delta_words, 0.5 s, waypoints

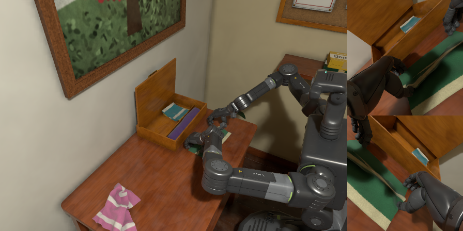R 250 964 1119, -6 100 -1, -92 -5 40, 51, tips 16 13 124, 21 78 125, 4 79 125, -12 77 122, -28 81 110. L 123 964 947, 1 100 10, 70 6 -71, 49, tips 16 -12 123, 21 -76 125, 4 -76 125, -12 -74 121, -28 -77 110. Camera 982, 0 62 78, 100 0 0

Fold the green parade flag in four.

R left 9 down 1 away 4 tipaway 0 close 1t499502500i500501500m500501500r500503500l501501500 L left 6 away 5 tipaway 0 close 6t499493502i500500500m500499500r500497500l501498500
